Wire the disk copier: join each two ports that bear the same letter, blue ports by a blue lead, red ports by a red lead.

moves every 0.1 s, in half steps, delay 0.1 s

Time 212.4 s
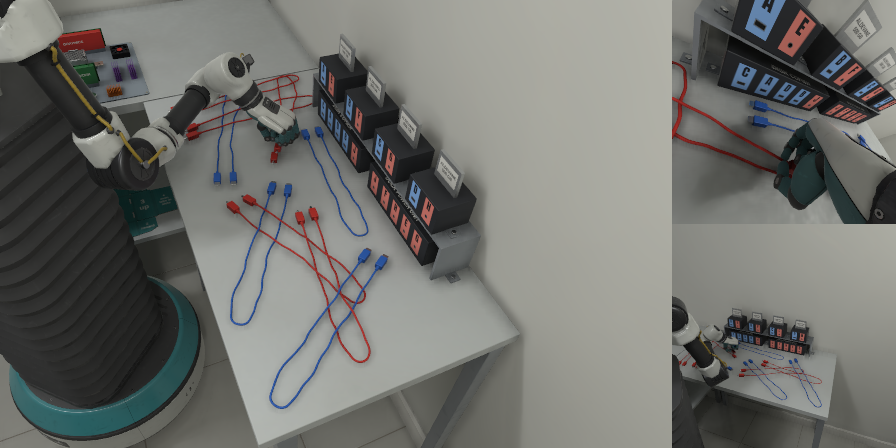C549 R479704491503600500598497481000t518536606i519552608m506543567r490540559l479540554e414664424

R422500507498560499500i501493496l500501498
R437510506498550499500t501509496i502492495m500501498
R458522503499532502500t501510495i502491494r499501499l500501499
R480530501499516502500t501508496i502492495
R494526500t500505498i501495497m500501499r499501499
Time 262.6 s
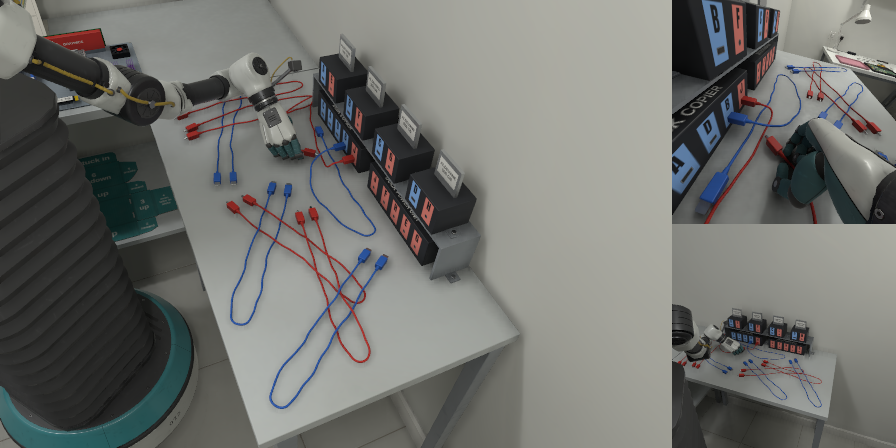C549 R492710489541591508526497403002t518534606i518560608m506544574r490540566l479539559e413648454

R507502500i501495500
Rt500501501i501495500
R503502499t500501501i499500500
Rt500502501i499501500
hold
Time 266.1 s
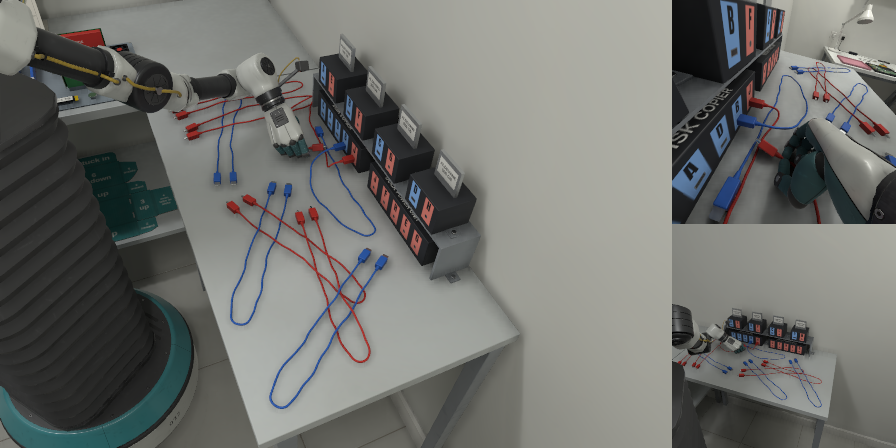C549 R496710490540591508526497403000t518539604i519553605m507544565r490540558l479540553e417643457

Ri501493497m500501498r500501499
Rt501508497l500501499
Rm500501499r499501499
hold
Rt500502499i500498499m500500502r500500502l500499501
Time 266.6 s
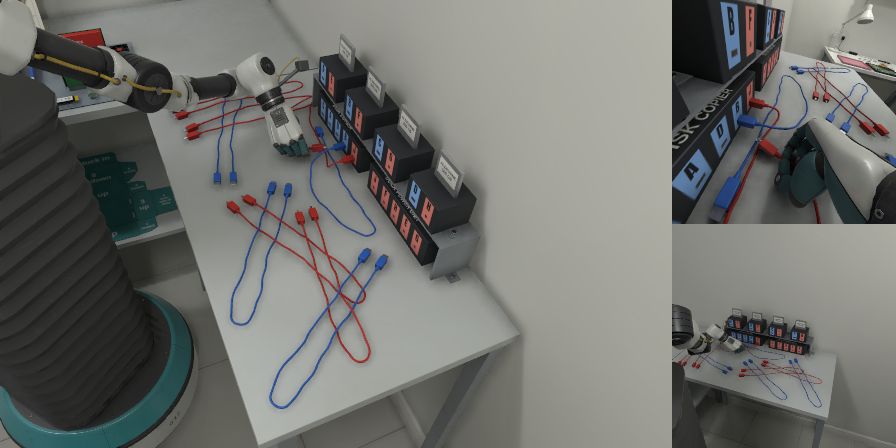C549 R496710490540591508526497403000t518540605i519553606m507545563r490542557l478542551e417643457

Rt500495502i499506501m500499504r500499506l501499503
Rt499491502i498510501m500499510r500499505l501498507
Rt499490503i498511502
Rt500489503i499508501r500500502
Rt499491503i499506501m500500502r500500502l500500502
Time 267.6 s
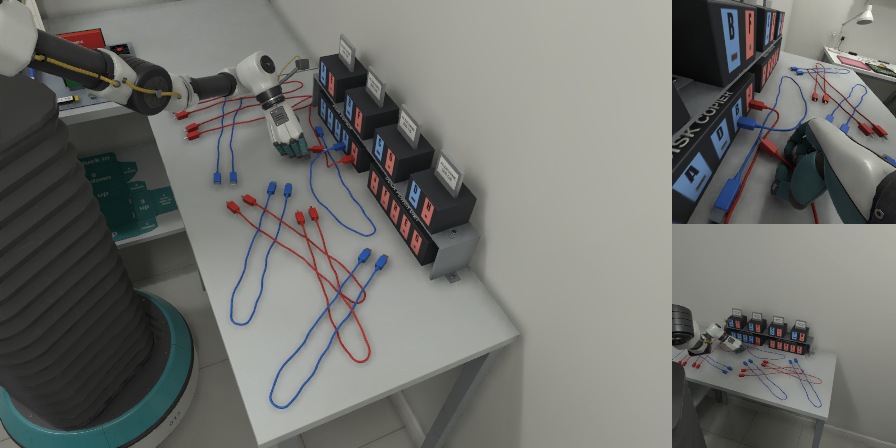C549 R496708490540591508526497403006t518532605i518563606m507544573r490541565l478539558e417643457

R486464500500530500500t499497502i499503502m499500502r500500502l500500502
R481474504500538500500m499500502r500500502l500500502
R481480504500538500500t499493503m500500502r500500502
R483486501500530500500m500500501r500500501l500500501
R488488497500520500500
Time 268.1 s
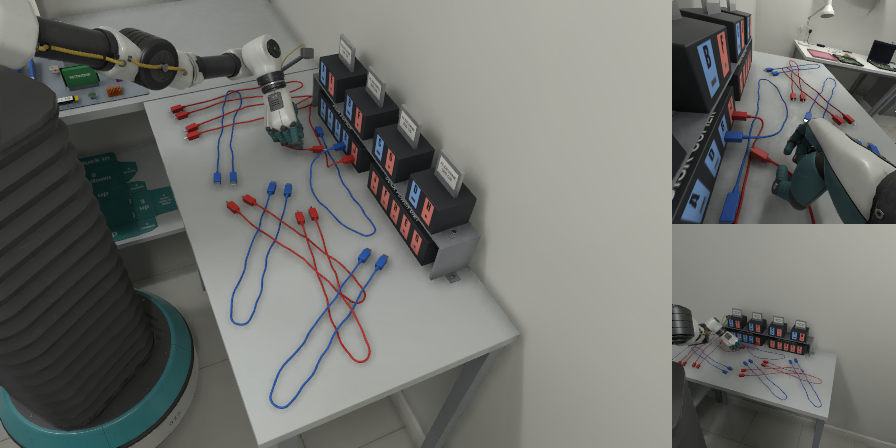C549 R493702491541591497500497400007t517531606i518563608m506543574r490540565l479539559e420634464

R491492496500510500500
hold
hold
R497494498
hold
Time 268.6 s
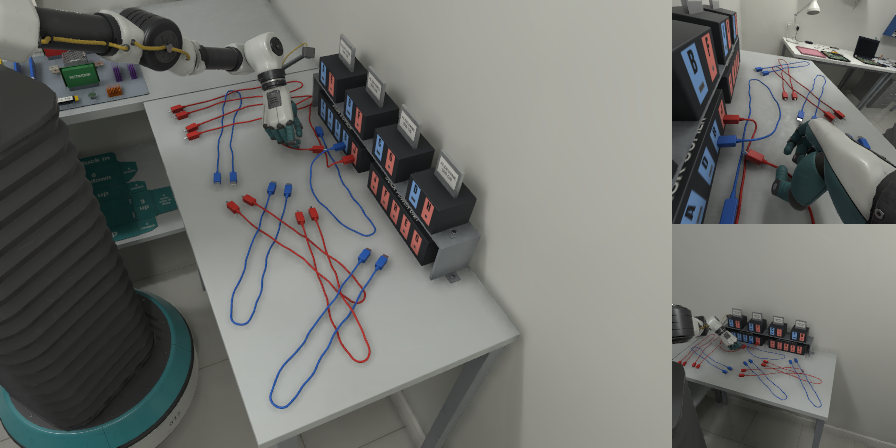C549 R492701490540591495493497400008t517530606i518564608m506543574r490540566l478539560e422627468

hold
hold
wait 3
R499494497500494500500
R500492493500488500500
R499490487500486500500
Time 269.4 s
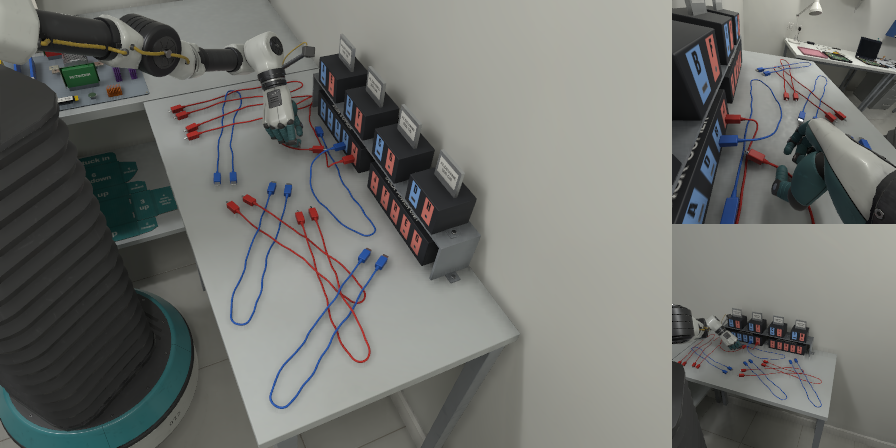C549 R492701491540591496496497400008t517530606i518564608m506543574r490540566l478539560e421629467

R498486484500480500500
R502484482501470498500
R503482478501462498500
R505480474500454500500
R506478473498448499500
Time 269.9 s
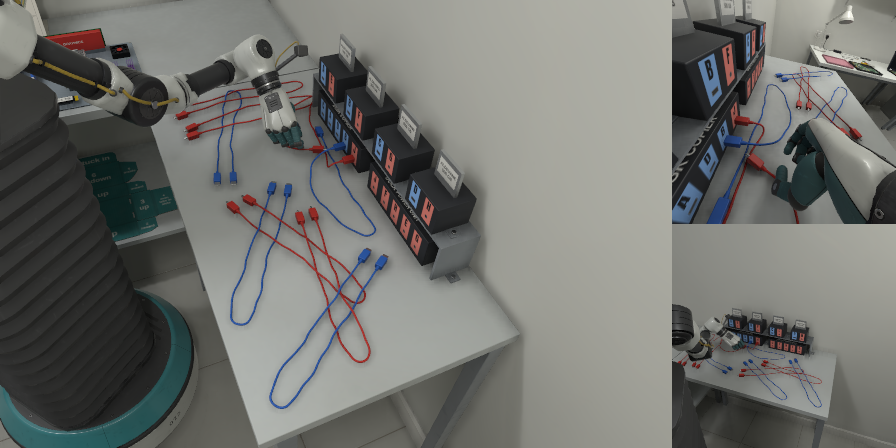C549 R493698487540591506520498402008t517530606i518564608m506543574r490540566l478539560e415647453

R504496479499458497500
R502518487501476498500
R499524497500490500500
hold
hold
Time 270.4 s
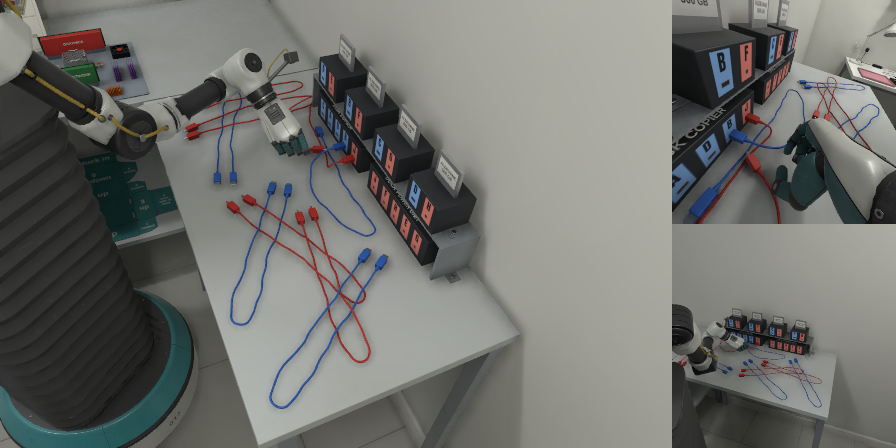C549 R494701483537591515544497410008t517530606i518564608m506543574r490540566l478539560e411657440

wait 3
R498496499
hold
hold
R501506513498500503500
R507518526496500509500
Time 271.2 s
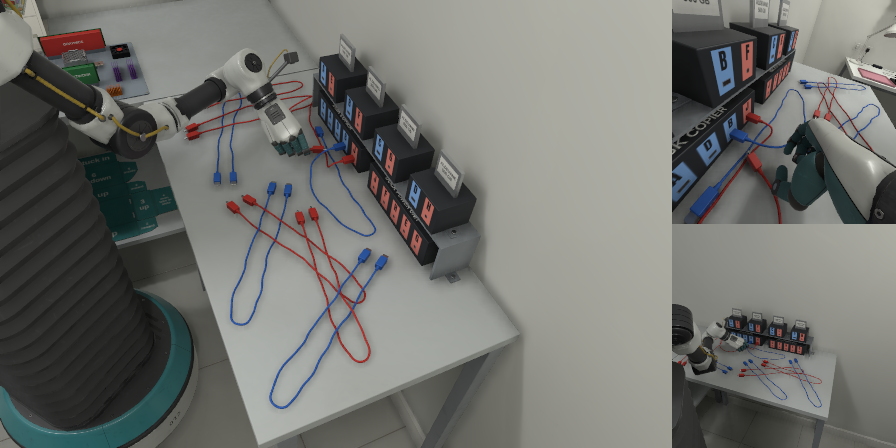C549 R494701483537591515544497410008t517530606i518564608m506543574r490540566l478539560e411657440

R510528535494500513500
R510532533494500513500
R505530522
R502524508t500505500i500495500
R500512500500500500500
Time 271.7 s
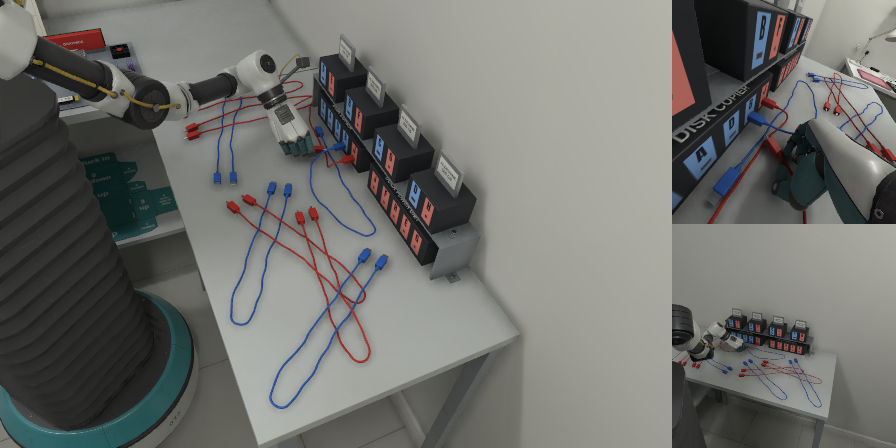C549 R497709491529595511544497410008t517531606i518564608m506543574r490540566l478539560e416648451

R504502501i500495500
R506502502i501495500
R508502503i500495500
Rt501501501i501495500
Rt501501501i500501500
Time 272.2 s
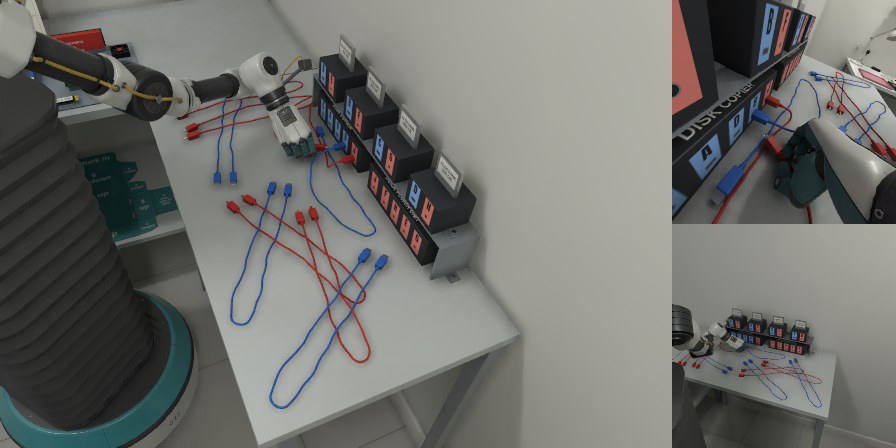C549 R498710491530595511544497410000t517536605i518556608m506543574r490540566l478539560e418645454

R498500499t501502501
Rt500503501
hold
R499500497t500503501
Rt500503501
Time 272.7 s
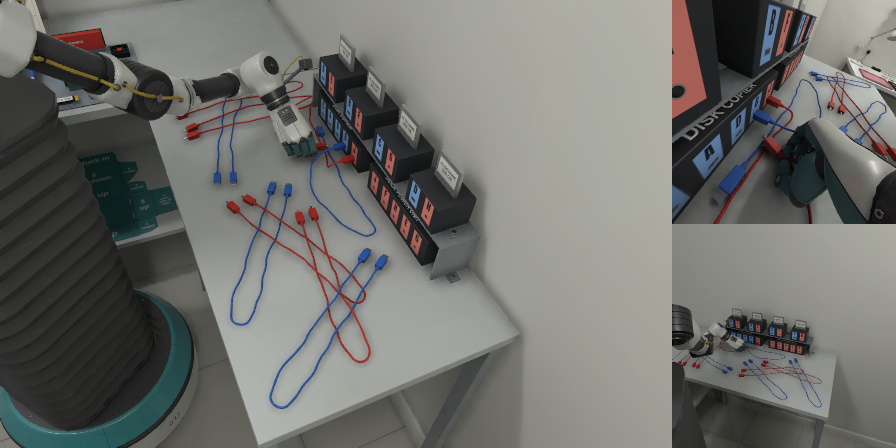C549 R498710492530595512544497410000t517539606i519558608m506544574r490540566l478539560e418645454

Rt501503500
Rt501503500
Rt500503500
hold
Rt500503500
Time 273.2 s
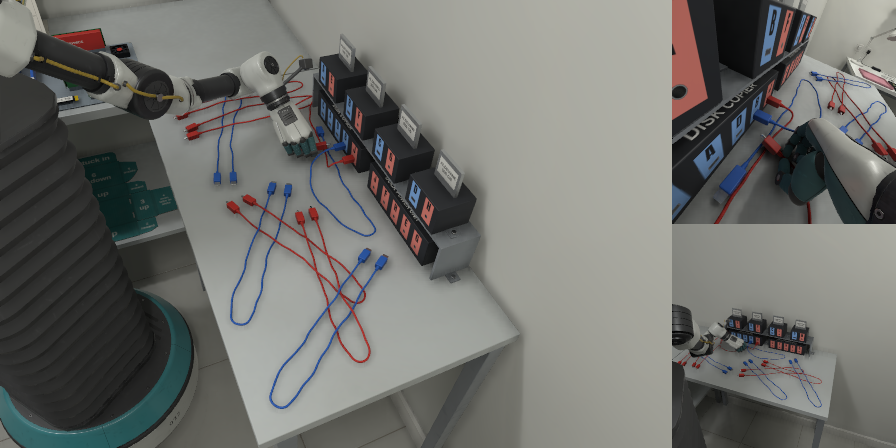C549 R498710492530595512544497410000t517541606i518558608m506544574r490540566l478539560e418644455

Rt500503500
Rt500503500
Rt500503500
Rt500504500
hold
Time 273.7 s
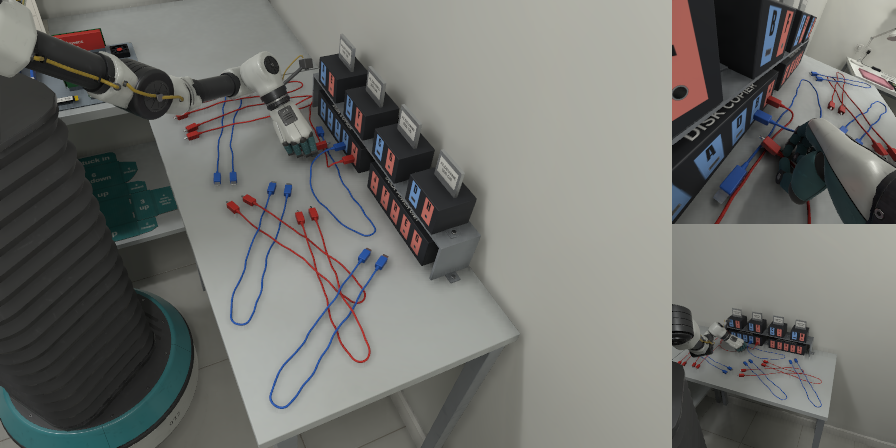C549 R498710492530595512544497410000t517543606i518559609m506544574r490540566l478539560e418644455

Rt500504500
Rt500486500i499504499
Rt500483500
Rt500482500i499504499
Rt500487501
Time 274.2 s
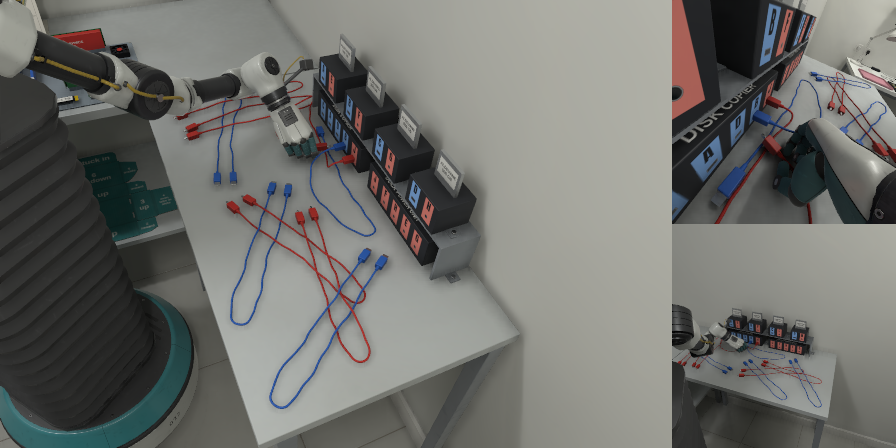C549 R499710491530595511544497410004t518534605i518562608m506544574r490540566l478539560e418644454

Rt500494501
R499500502t500500501i501497499m500500499
R503500502t499507499i501493497m500500497r500500497l501500497
R508498503t500510498i502490496
R509498501m500500497r500500497
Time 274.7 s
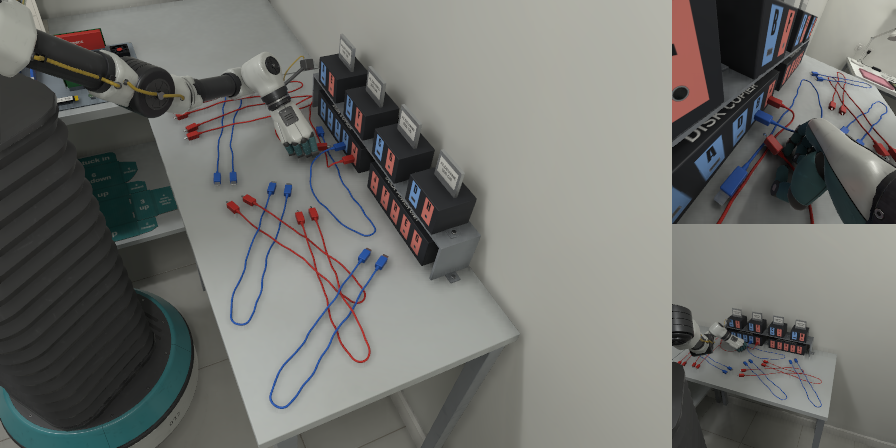C549 R499710492529595512544497410005t517531604i519559606m506543572r490541564l479539558e418644455

R506498502t501507499i501494499m500500497r500500497l501500498
R502496501t500503500i500497500m500500497l501500498
Rt500500501i499499501m500500497r500500497l500500498
Ri500499501m500500497r500500497l500500498
Rt500501501i500498501m500500497l500500498
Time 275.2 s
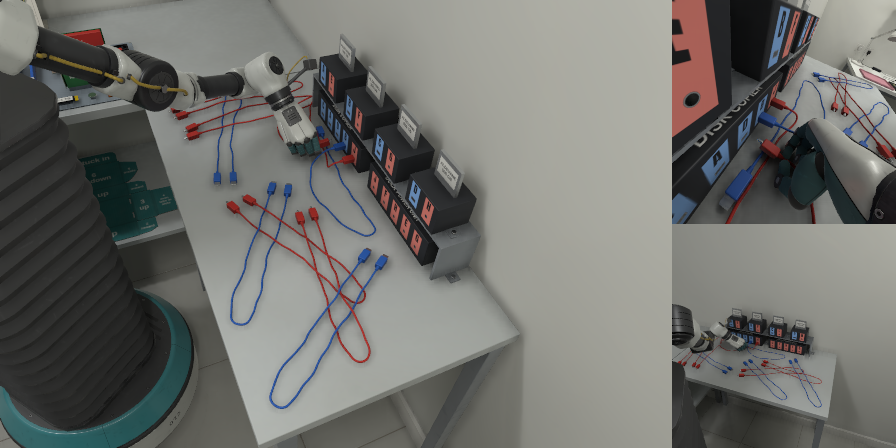C549 R501710492530595511544497410000t517537604i519554605m506544568r490540560l479539555e420641457

Rm500500497r500501497l500501498
Rt500503500i500497500m500500497
Rt501504499i501496499m500501498l500501499
Rt501506498i501495498r500501499l500501499
Rt501507497i501494497m500501499
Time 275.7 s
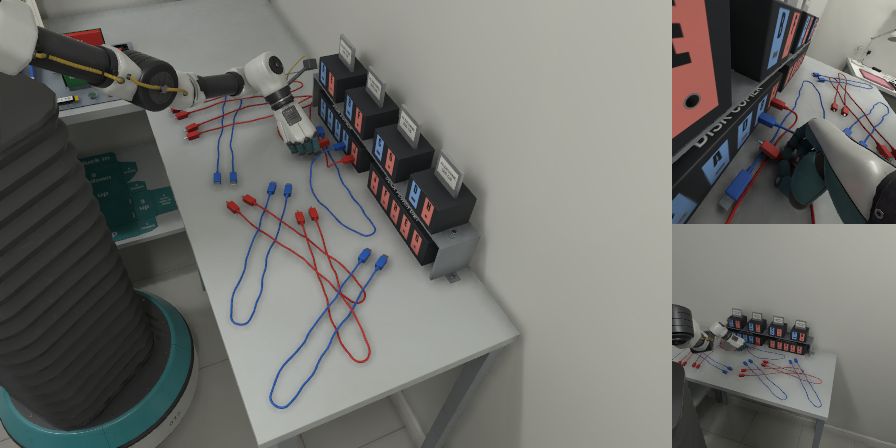C549 R501710492530595511544497410000t517538605i519552606m506544563r490541557l478541552e420641457

Rr499501499l500501499
Rt501508496i501493496r499501499
Rt501509496i501492496
R497488498
R497466498499500497500r500501500
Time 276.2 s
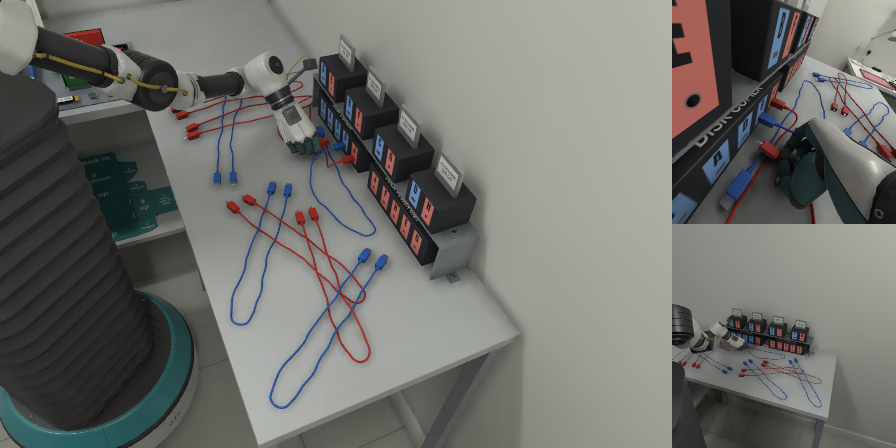C549 R500710493530595511544497410000t518538605i522552607m506545563r490542556l478542551e420641457

R493448493502500494500t500508497i497494497
R486444481505500489500t500505498i496497498
R478446471506498487500i497497498
R475450462507498486500t501506497i500495497
R465464441505496489500t502507497i501493497
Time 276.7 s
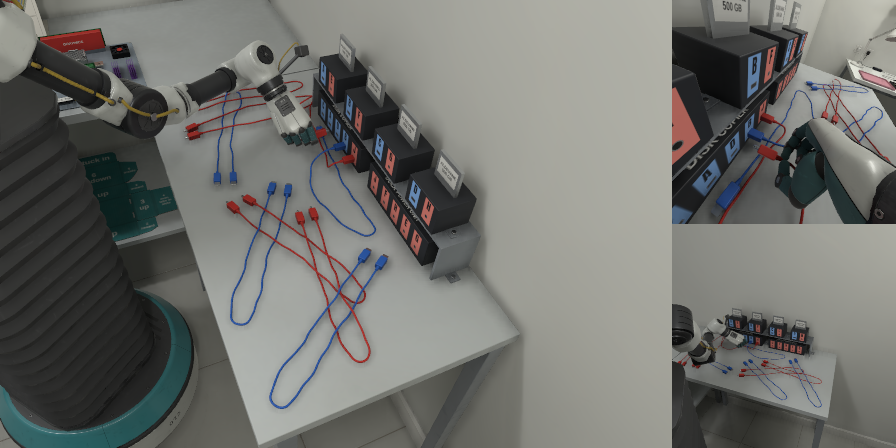C549 R498699489536592514544497410000t517538606i519552607m506545563r490543556l478542551e415651448

R455480420504496493500t502508496i502493496
R445488402502494497500t502509495i502492495
R439488388502492497500t502511494i501491494
R439488381501492496500
R445488383501492496500t501510495
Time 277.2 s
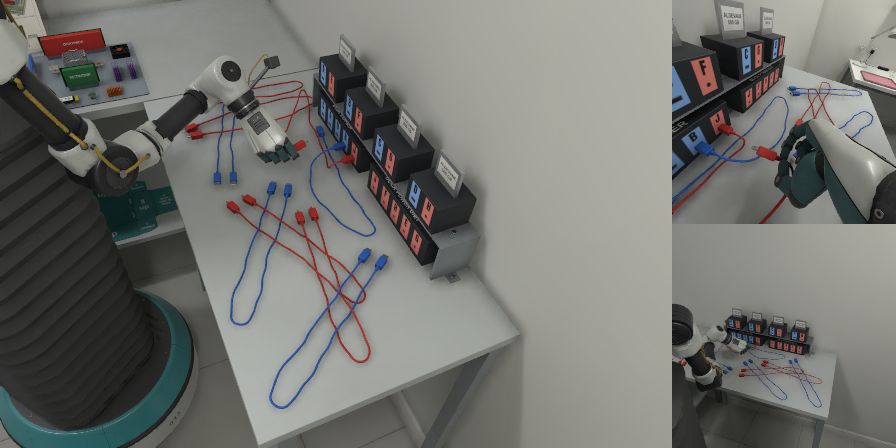C549 R486695466540590519549497413000t517539606i519552607m506545563r490543556l478542551e405664422

R460490385502494497500
R480494391
R500498397
R514502406t502507497i502494497
R537508433499502502500t502504498i501496498
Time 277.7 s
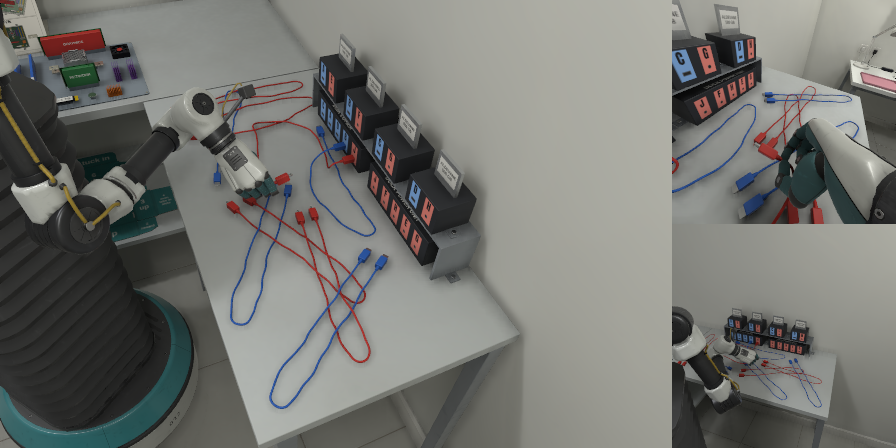C549 R480694438541589522552497414000t517539606i519552607m506545563r490543556l478542551e402663387

R566516469497504505500
R593522511496508509500t501505498
R607526544498510511500t501506497i500495497
R610526562498512511500t502507496i501494496
R606528565498510511500t502508496i502493496
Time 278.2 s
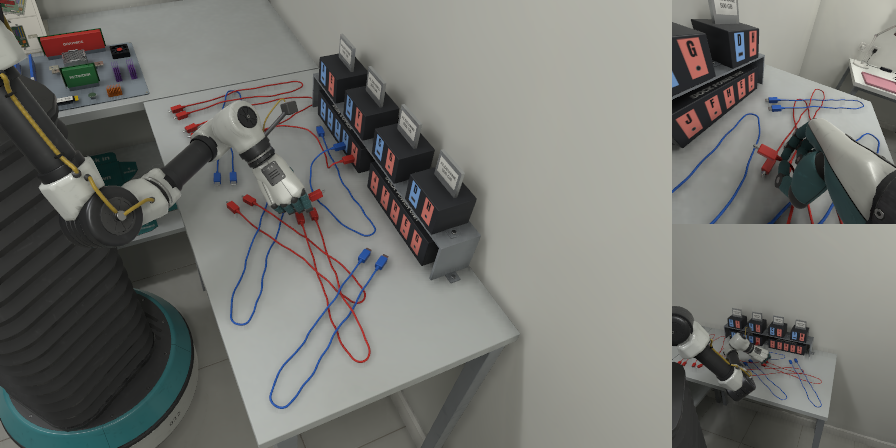C549 R500699436536591519547499412000t517538606i519552608m506545563r490543556l478542551e418657385

R590528557497508508500t502509495i502492495
R572528543499504504500t501510495i500491495
R552526530t501511494i498491494
R539522521
R523514513
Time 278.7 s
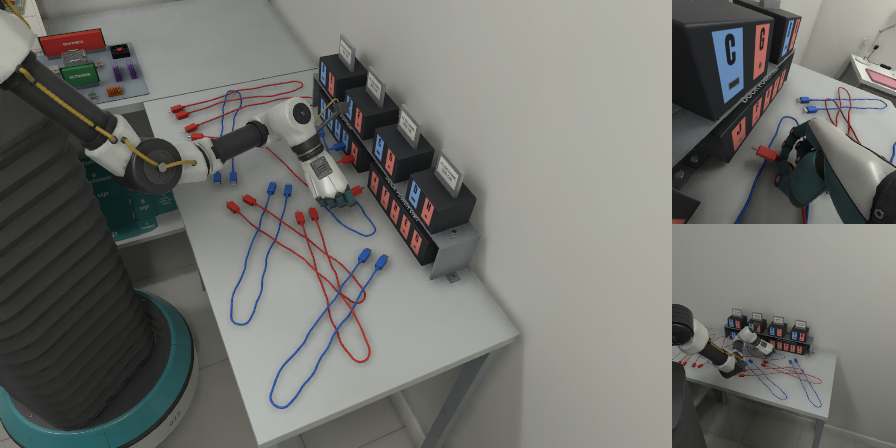C549 R520707447532593516543501409000t517539606i521552608m506545563r490543556l478542551e428654413

R507506507
Rt501507496i500493496
R497496501t501505498i499496498
hold
hold
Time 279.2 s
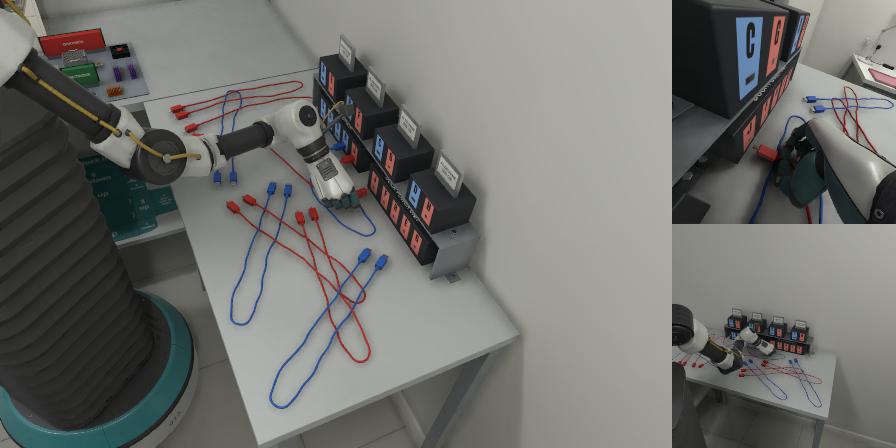C549 R522709449532593516543501410000t517538606i519552608m506545563r490543556l478542551e430653418

Ri501495497
hold
hold
R500488500499502497500
R503482502499504494500
R505484503499504494500
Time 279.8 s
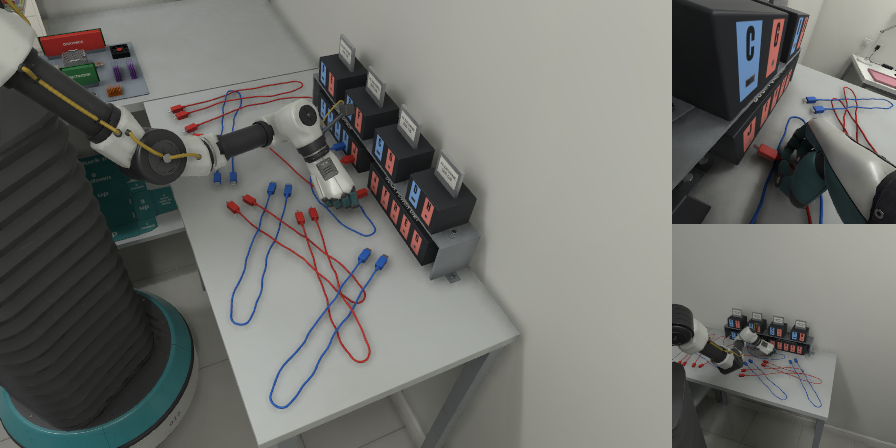C549 R523708449533593516542500409000t517538606i519552608m506545563r490543556l478542551e430653418

R503492502
R502496501
R502496501
R503496502
R503496502
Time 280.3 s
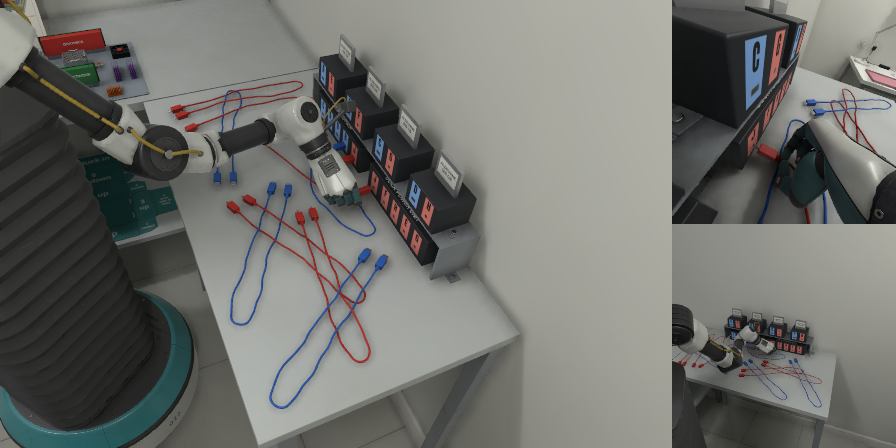C549 R524707449535592515541499409000t517538606i519552608m506545563r490543556l478542551e430652420

R503496502
R503496502
R503494502t502507496i502494496
R503490502t502508496i502493496
R502488501t502509495i501492495
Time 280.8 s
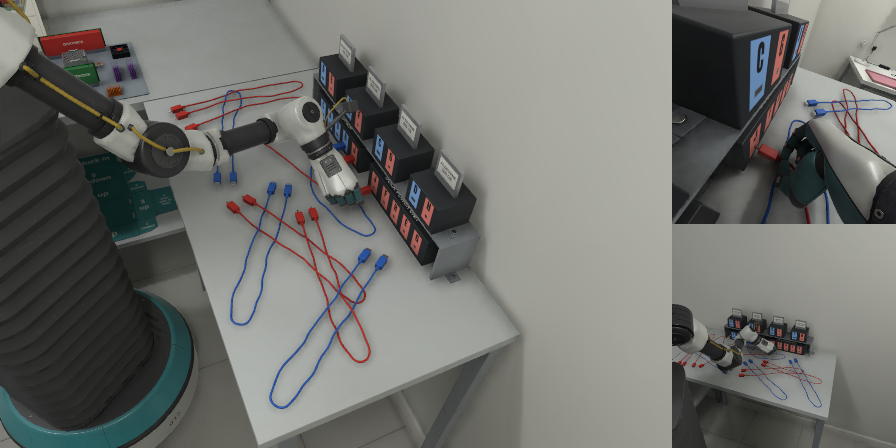C549 R525707449535592515541499409000t517538606i521552608m506545563r490543556l478542551e431651421

R503486502t501510495i499491494
R503486502t501511494i499491494
R502486504
hold
hold
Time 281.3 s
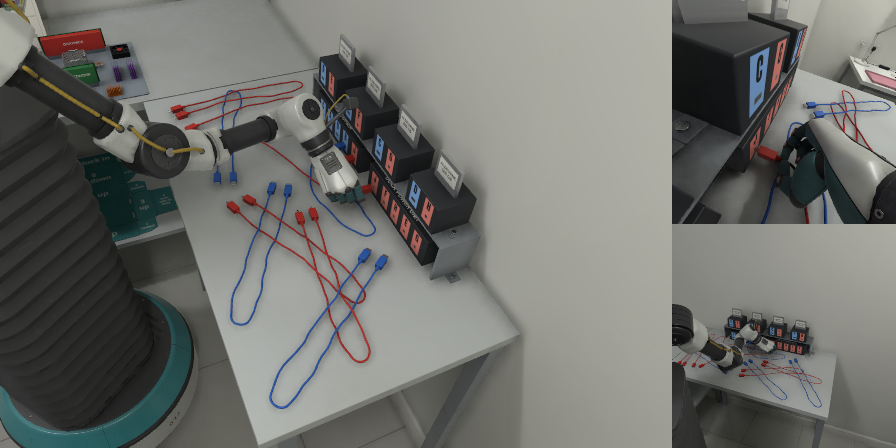C549 R525705450535592515541499409000t516539606i519552608m506545563r490543556l478542551e431651421

hold
R507494507
R514494512
R519494515
R524492518
R529492521t503510495i502490494
